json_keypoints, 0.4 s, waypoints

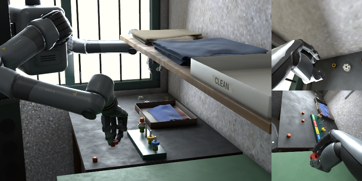R 140 -458 136, 0 -2 -100, 81 59 -1, 19, tips 17 28 123, 25 62 124, 6 64 124, -14 43 56. L 744 202 180, 13 2 -99, -98 -15 -13, 35, tips 17 -21 124, 26 -73 125, 6 -72 125, -13 -40 66. Base. Camera -443 -1588 633, 49 83 -26, 86 -51 -1
{"right": {"points": [139.5, -455.7, 256.3, 124.1, -469.8, 136.6, 155.4, -447.2, 136.1], "thumb": [16.9, 27.9, 123.2], "index": [24.9, 61.9, 124.4], "middle": [5.6, 64.1, 124.3], "ring": [-13.6, 42.9, 56.4]}, "left": {"points": [728.6, 199.7, 298.6, 716.8, 198.0, 176.0, 771.0, 206.3, 183.2], "thumb": [17.0, -20.7, 123.5], "index": [25.9, -72.6, 124.8], "middle": [5.6, -72.4, 124.7], "ring": [-13.1, -40.2, 66.4]}, "base": [0.0, 0.0, 0.000]}

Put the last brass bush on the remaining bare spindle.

{"right": {"points": [140.0, -455.5, 256.4, 130.5, -465.2, 136.6, 150.0, -451.2, 136.3], "thumb": [18.2, 47.0, 118.0], "index": [23.8, 52.6, 121.3], "middle": [5.6, 54.3, 120.3], "ring": [-13.5, 43.0, 56.3]}, "left": {"points": [728.8, 199.7, 257.7, 716.9, 198.0, 135.2, 771.2, 206.3, 142.3], "thumb": [17.0, -21.3, 123.5], "index": [25.9, -72.7, 125.0], "middle": [5.6, -72.6, 124.7], "ring": [-13.1, -40.2, 66.3]}}
